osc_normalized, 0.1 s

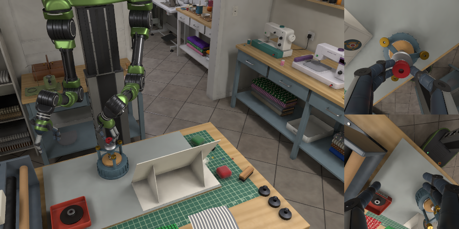R 442 -421 1070, -1 0 -100, -68 73 1, 90, tips 0 -54 146, 12 53 146, -12 53 147. L 511 -141 1055, 0 0 -100, -75 -66 0, 29, tips 0 24 145, 12 -22 146, -12 -22 146. Base. Camera 1696 -336 1971, -76 35 -55, 42 91 0

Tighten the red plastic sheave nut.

[0.000, 0.000, 0.000, 0.000, 0.000, 0.000, -0.43, 0.000, 0.000, 0.000, 0.000, 0.000, 0.000, 0.000, 0.000, 0.000, 0.000, 0.000, 0.000, -0.001, 0.001, 0.279, 0.48, 0.000, 0.010, 0.000, 0.000, -0.009, 0.000, 0.000, -0.009, 0.000, 0.000, 0.000, 0.000]
